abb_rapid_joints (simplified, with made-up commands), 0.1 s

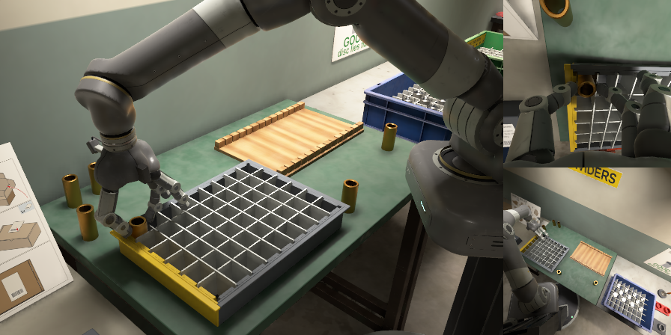R joints -19 48 -16 76 -11 72 111, 699 82 933, -5 -8 -100, -61 -78 9, 33, tips 0 -30 176, 30 95 176, 0 27 178, -30 95 176. Torso joints 768. Base. Camera 433 822 1501, 5 -86 -51, -100 -7 2
MoveAbsJ [-18.9,47.8,-15.9,76.2,-11.1,71.5,111.3], v10, fine, tool0;
g_MoveTo 33.0;
Set_thumb [0.0,-29.5,175.7];
Set_index [30.3,95.1,176.2];
Set_middle [0.0,26.8,178.1];
Set_ring [-30.3,94.8,176.0];
Set_torso [767.6];
Set_base [0.0,0.0,0.0];

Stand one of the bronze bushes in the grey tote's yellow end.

MoveAbsJ [-19.1,46.5,-16.3,75.7,-12.0,73.2,110.4], v100, fine, tool0;
g_MoveTo 48.0;
Set_thumb [0.0,-38.0,175.6];
Set_index [30.3,107.6,169.7];
Set_middle [0.0,35.5,178.2];
Set_ring [-30.3,107.8,169.5];
Set_base [0.1,0.0,0.0];
